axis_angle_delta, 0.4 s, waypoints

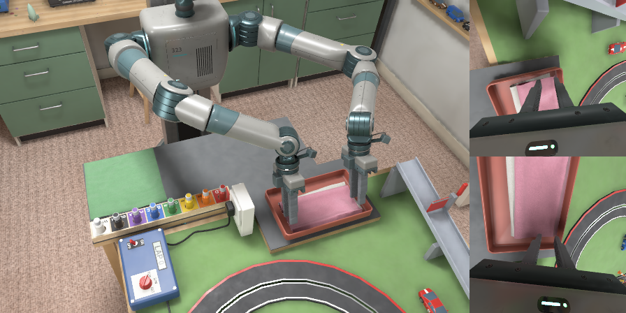R 765 126 50, 37 -1 -93, 93 -1 37, 33. L 767 364 47, 37 0 -93, 93 0 37, 33. Camera 1376 -290 1130, -62 23 -75, 33 94 1

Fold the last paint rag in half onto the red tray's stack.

right position: -1.5 -0.1 7.1; rotation: 0.96 -0.29 0.01 0.2
left position: -1.5 0.0 7.1
